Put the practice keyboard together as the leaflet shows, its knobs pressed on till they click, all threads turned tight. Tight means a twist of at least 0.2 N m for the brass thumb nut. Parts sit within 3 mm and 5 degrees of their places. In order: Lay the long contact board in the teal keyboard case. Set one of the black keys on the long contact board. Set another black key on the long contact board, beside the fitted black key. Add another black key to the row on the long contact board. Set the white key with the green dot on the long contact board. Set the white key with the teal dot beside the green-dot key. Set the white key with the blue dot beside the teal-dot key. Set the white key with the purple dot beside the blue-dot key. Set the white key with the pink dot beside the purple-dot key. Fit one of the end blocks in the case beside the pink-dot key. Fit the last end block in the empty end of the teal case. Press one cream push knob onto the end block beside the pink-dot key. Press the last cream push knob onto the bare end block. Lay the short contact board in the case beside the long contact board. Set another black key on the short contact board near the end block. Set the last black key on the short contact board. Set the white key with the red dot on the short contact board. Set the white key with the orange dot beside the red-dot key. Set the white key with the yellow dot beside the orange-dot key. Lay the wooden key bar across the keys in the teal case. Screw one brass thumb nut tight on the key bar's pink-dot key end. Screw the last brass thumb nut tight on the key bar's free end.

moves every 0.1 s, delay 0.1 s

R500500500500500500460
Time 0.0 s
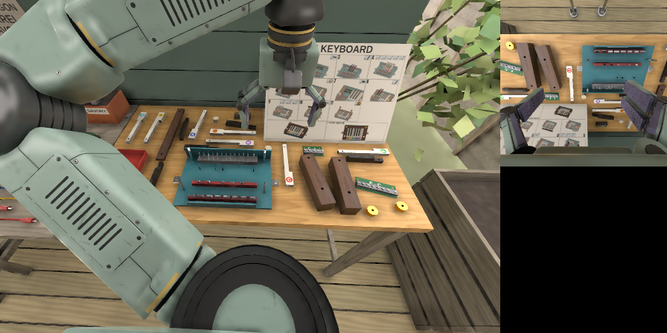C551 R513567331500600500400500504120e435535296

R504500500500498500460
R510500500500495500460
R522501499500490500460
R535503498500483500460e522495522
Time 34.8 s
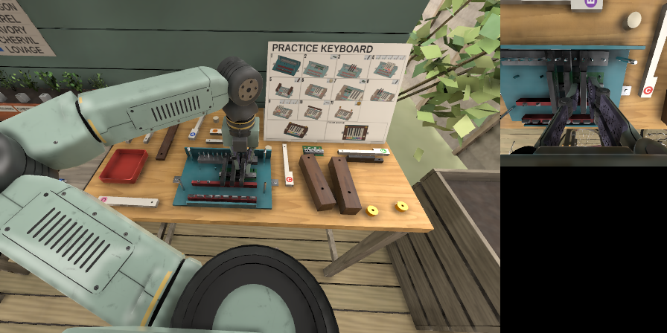C551 R494610340500600501600500496016e422549285

R533479507500513500500
R548491510500519501500
R559498512499523500500
R566500513500525500500
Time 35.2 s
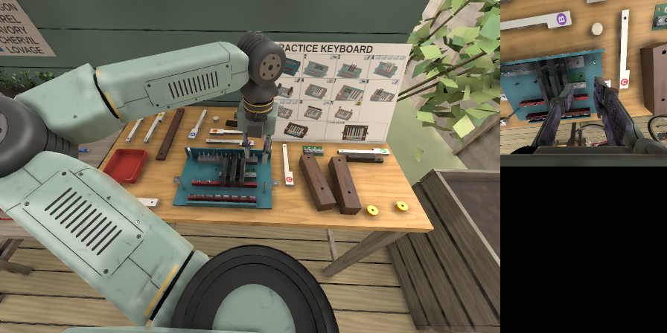C551 R506602343499600501598501479035e429545296

R567500512500526500500e548504552
R568500513500527500500
R566501513500526499500
R569501513501527499500
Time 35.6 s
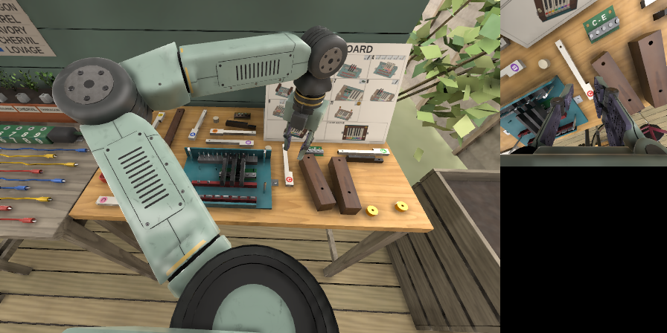C551 R534602348499600500583501445035e450545317

R568501513501526499500
R567501513500526499500
R566501513500526499500
R567501514501526499500
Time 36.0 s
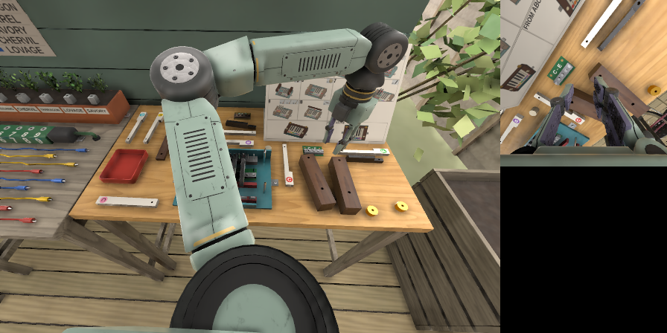C551 R563602354499600499556500417035e476548332

R567502514501526499500
R566505513501526499500
R562514513501525499500
R554522512501521499500
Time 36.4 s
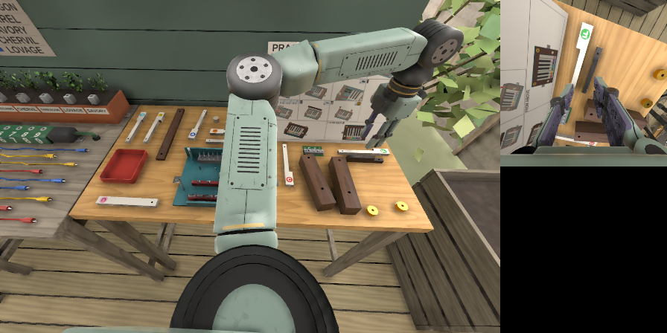C551 R591603359499600499521499402035e505552336

R540524509501516499500
R525519506501510499500
R511510504501505499500
hold
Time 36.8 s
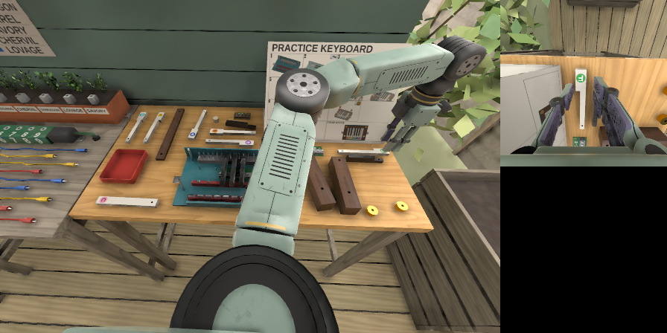C551 R608611362499600499497499400035e523558335

hold
hold
R499504501
R499508502
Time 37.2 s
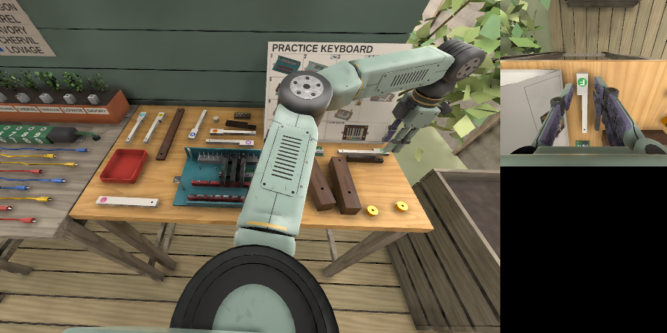C551 R609612363499600500496500400035e524559335

R500512503
R500513502
R500512501501500500500
R500510500
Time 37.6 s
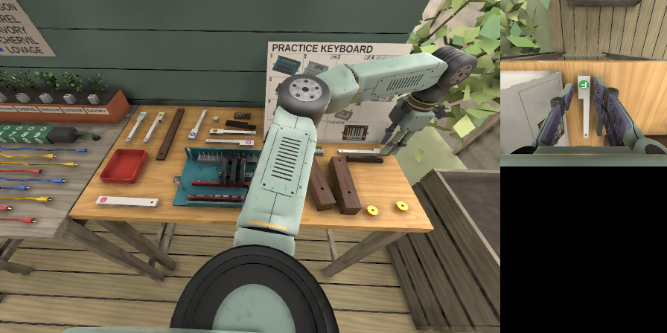C551 R609616364500600500496500400035e524561335

R500506500
R500504500
hold
hold
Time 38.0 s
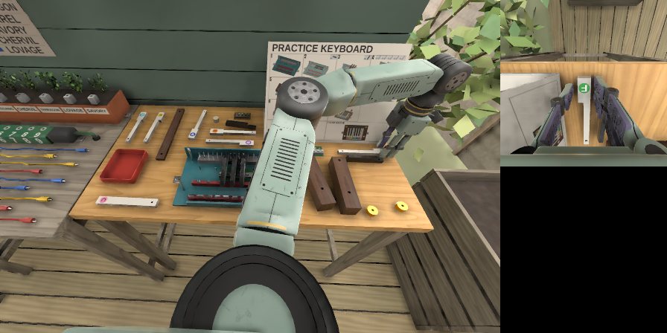C551 R609619364500600501496501400035e523562336

R500500500500500500465
hold
hold
hold
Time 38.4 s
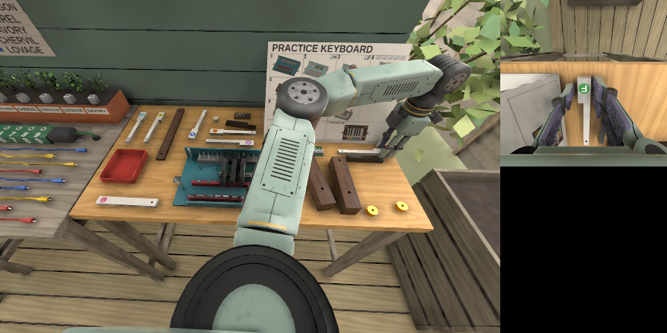C551 R609619364500600501496501400029e523562336

hold
hold
hold
hold
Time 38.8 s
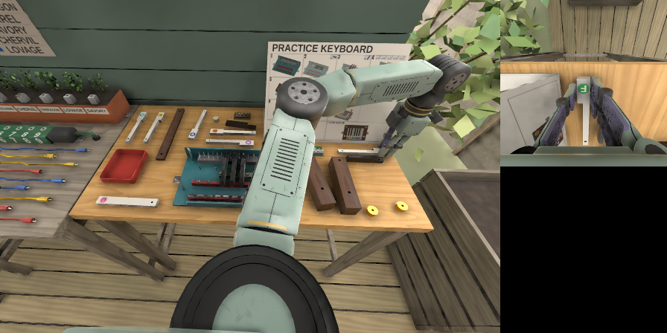C551 R609619364500600501496501400022e523562336

R499492500
R498483499
R490469497500503500500
R479461493500507500500
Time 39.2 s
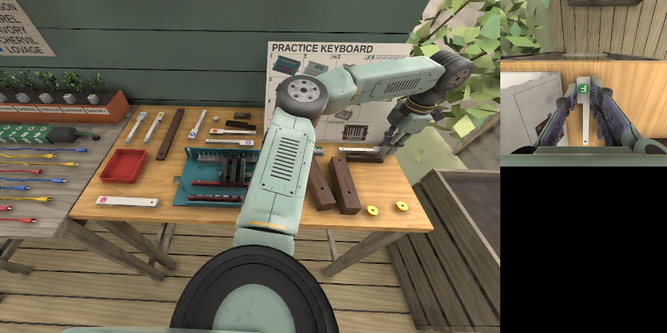C551 R609616364500600501496501400022e523561335

R463461488500513500500
R450470483499517500500
R441483481499520501500
R436493479499522501500
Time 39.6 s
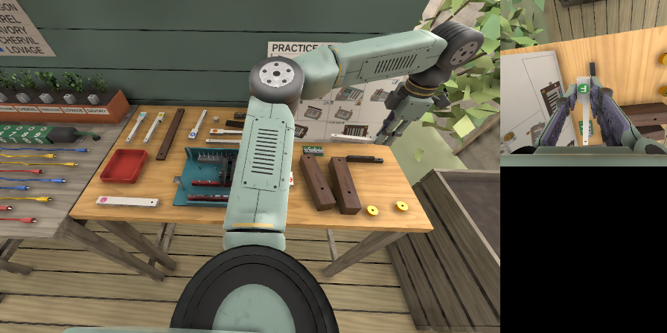C551 R595602359501600502479502402022e508553336

R434499478498523501500
R435501478498522501500e437509492
R434501478499522502500
R436500479499522502500
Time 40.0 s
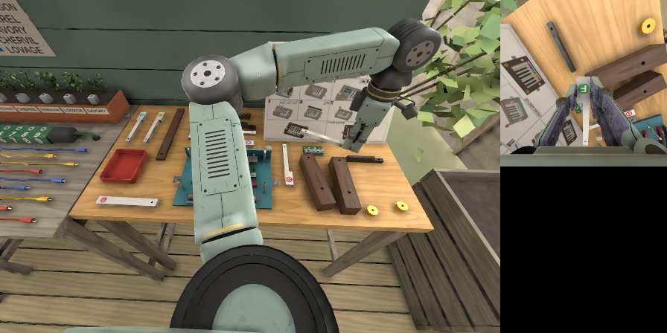C551 R568600350501600501449502414022e479553334

R434500478499523501500e437500473
R435500478499523501500e438498467
R435500479499522501500e441499461
R436501479499522501500e443501455
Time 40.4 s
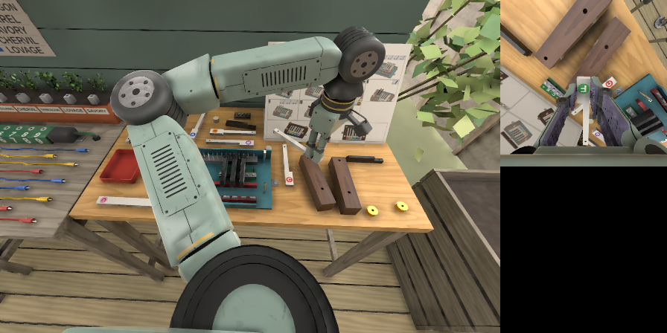C551 R541600341500600502425502434022e453554323

R435501479499522501500e445501448
R435500478499522501500e449501442
R435500478499522501500e454498434
R437500479499522501500e459502431
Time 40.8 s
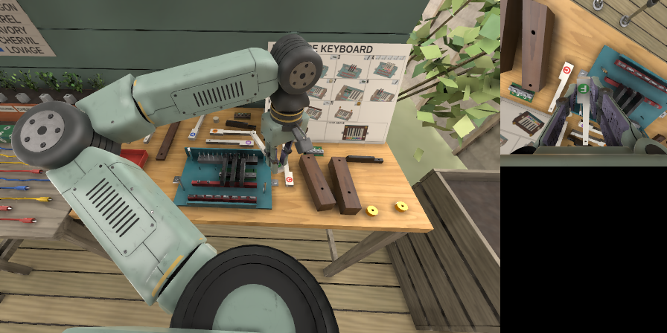C551 R513600332500600502408501461022e429555301

R438500479499522501500e467502428
R440501480499521501500e475499426
R450507484499517501500e483503439
R464513488499513500500e490506455
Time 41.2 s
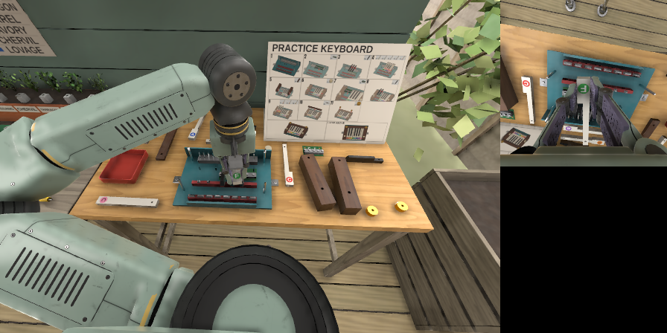C551 R488600323500600501400500491022e415556271

R480517494500508500500e496499470
R491515498e500496485
R497508499e501499496
hold
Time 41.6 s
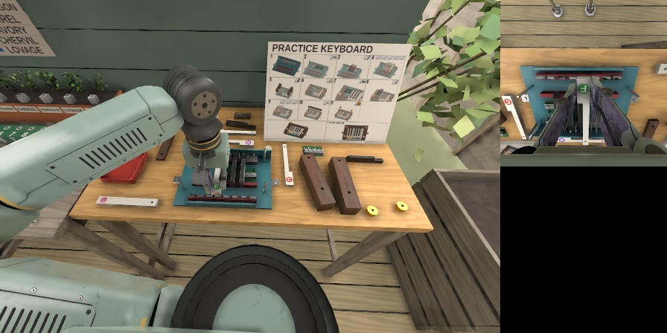C551 R477606320500600501400500504022e412557257

R500500500500500500500
hold
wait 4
R500501500
R500502500
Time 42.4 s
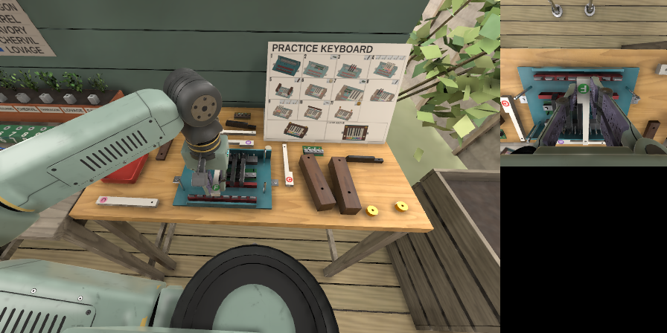C551 R477607320500600501400500504022e412557257

R500504500
R500505500
R500505500
R501505500
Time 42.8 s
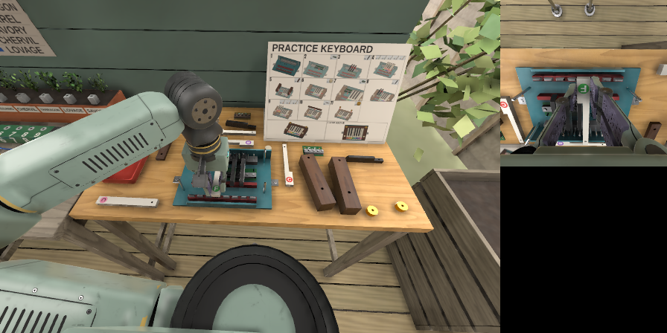C551 R477608320500600501400500504022e412558257

R501505500
R500505500
R500504501
R500504501
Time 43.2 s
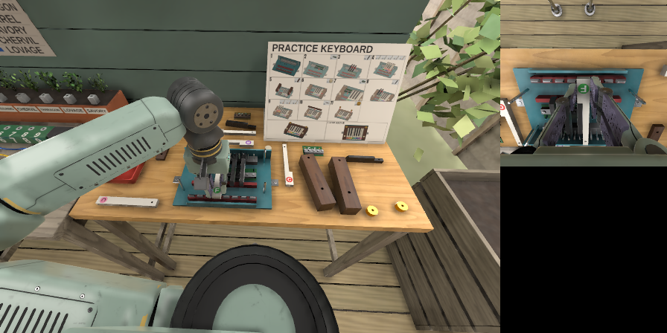C551 R477610320500600501400500504022e412559257

R500505500
R500505500
R500505500
R500504500
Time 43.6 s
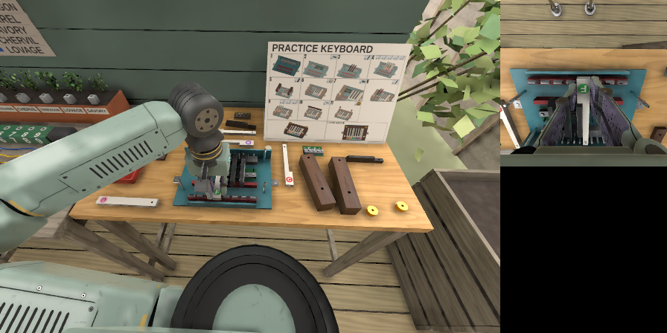C551 R477612320500600501400500504022e412560258

hold
hold
hold
R500500500500500500510
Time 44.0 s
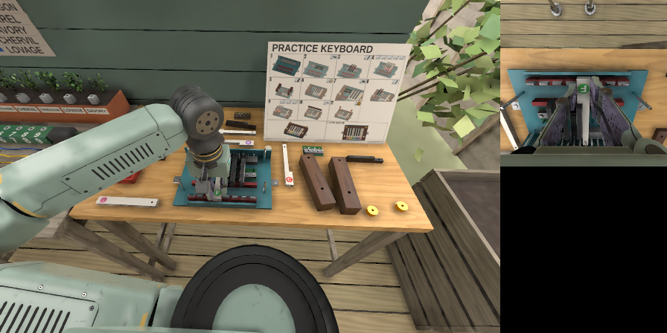C551 R477613320500600501400500504022e412560258

R500500500500500500507
hold
hold
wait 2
R499492501500499500500
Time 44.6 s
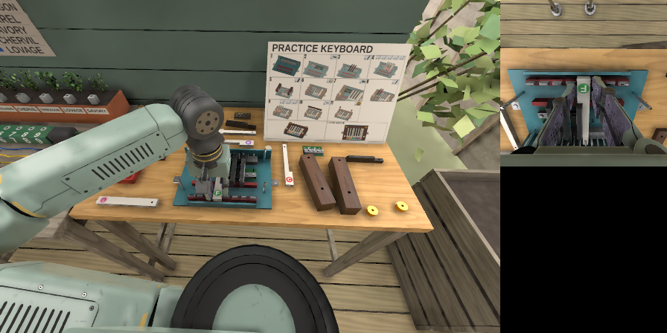C551 R477613320500600501400500504029e412560258

R498482503500497500506
R495470512500488500500
R492462521499478500500
R486461534499466500500e512464512
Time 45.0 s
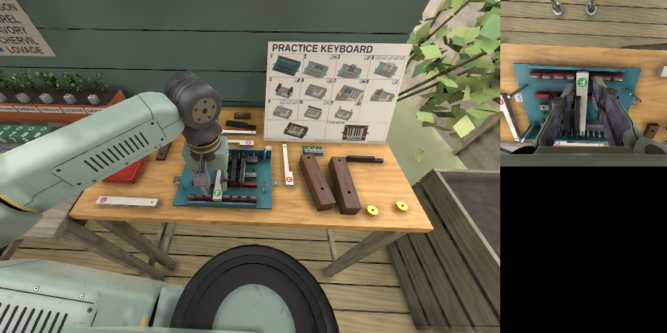C551 R476606322500600501400500497034e413556258

R482469543499457500500e514464515
R480482547499452499500e513475521
R479493549499450499500e508494527
R479499549500450499500e508498528
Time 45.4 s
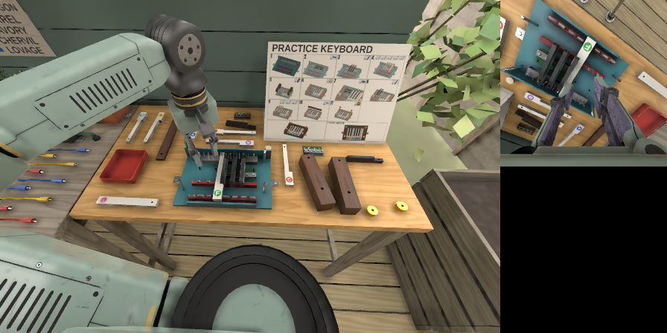C551 R470593338501600499418500443035e418543265

R479501549500450499500e507503530
R479500550500449499500e507505531
R480502549500451499500e510502529
R479502549501450500500
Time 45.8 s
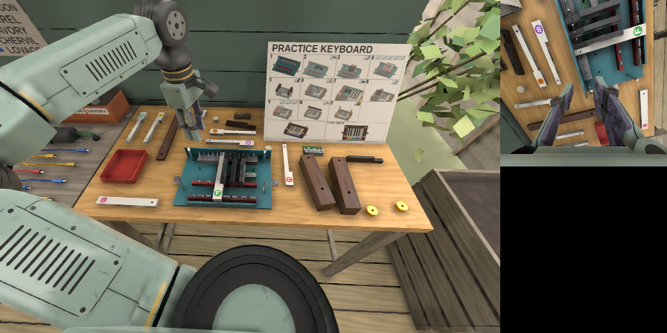C551 R461593359504600499477500403035e421544278

R479501549501449500500e515497529
R479500550502450499500e512509532
R479501550502450499500e514511533
R479503550502449500500
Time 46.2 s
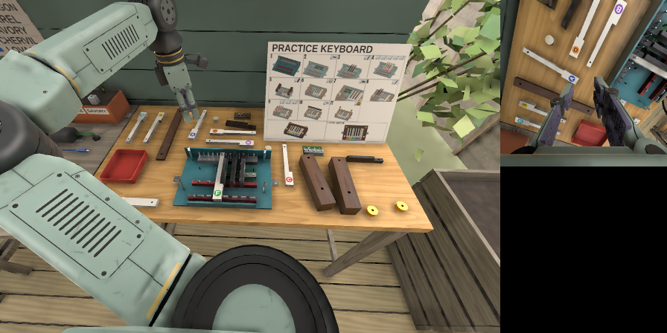C551 R452593379505600502547499412035e427545291

R479502549502450500500
R480501547502453500500
R482501542502458500500
R487501530502469501500
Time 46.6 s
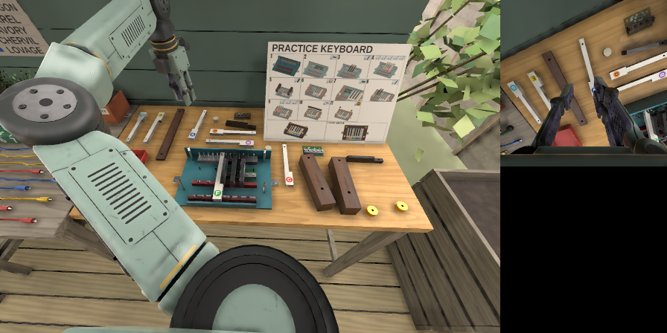C551 R444593399504600506593499464035e437547306

R492501519502480502500
R495502509501491501500
R498502504501497501500
hold
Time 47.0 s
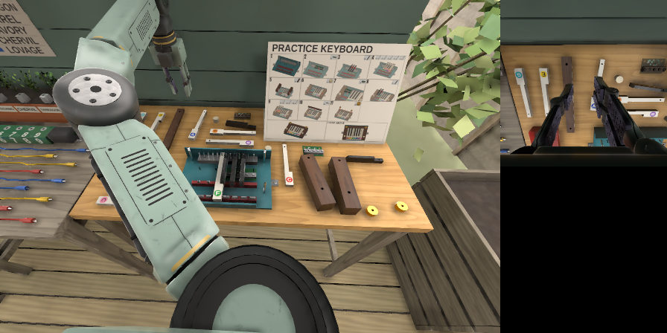C551 R440593408501600509600500496035e444548314

R500500500
hold
B500504500
B500510500
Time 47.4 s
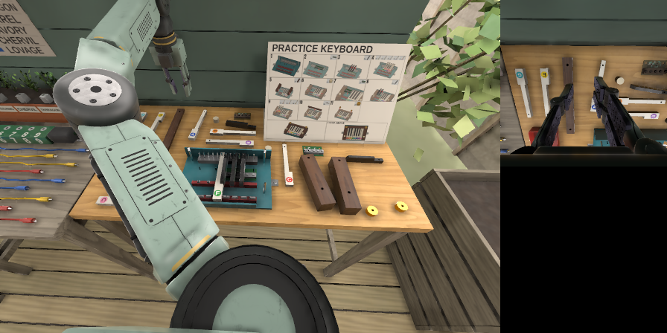C551 R440593409500600509600500497035e444548314

B500517500
B500525500
B500531500
B500535500
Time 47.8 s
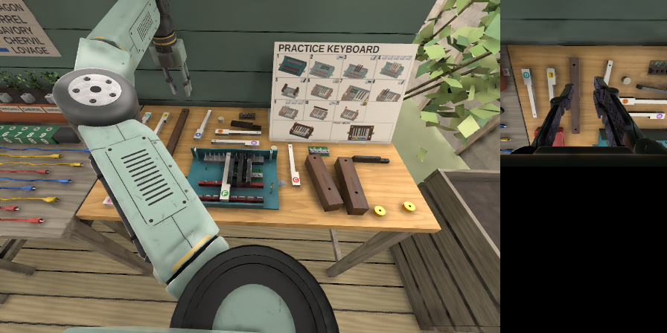C551 R440593409500600509600501496035e444548314

B500538500
B500540499
B500542499
B500541500
